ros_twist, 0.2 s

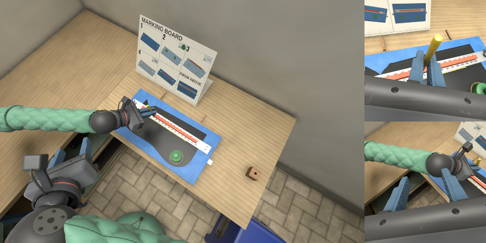R 519 282 421, 32 76 -57, 92 -38 1, 55. L 768 330 155, 81 -25 -54, -29 -96 0, 8. Camera 647 24 820, 24 25 -94, 67 -74 -2

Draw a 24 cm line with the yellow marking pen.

right_twist: {linear: {x: 0.000, y: 0.000, z: 0.000}, angular: {x: 0.00, y: 0.00, z: 0.00}}
right_gripper: {position: 0.055}
left_twist: {linear: {x: 0.061, y: -0.262, z: 0.007}, angular: {x: 0.03, y: 0.03, z: -0.30}}
left_gripper: {position: 0.000}
